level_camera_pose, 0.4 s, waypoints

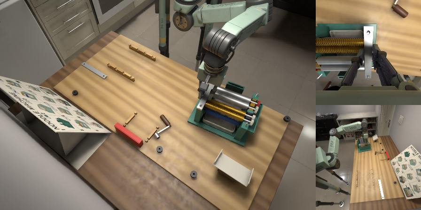R 163 645 473, 0 100 0, -87 0 49, 21. Base. Camera 795, -3 83 55, 100 3 0
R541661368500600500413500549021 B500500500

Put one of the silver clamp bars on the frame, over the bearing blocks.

R541661368500600500412500548036
